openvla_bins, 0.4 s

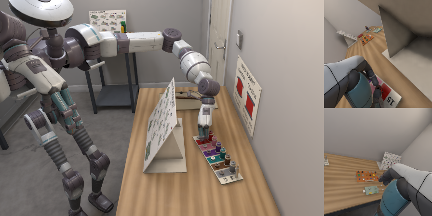R -278 21 693, 5 84 53, 77 31 -56, 119, tips 21 -14 152, 30 130 154, 6 130 155. L 202 148 1269, 4 88 48, 14 -48 86, 3, tips 25 -41 133, 27 -74 136, 9 -54 84. Base. Camera 1643, -4 -85 -53

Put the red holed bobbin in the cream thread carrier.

128 128 128 128 128 128 255 128 128 128 128 128 128 128 128 128 128 134 132 128 128 128 0 128 128 128 128 128 128 128 128 128 128 128 128
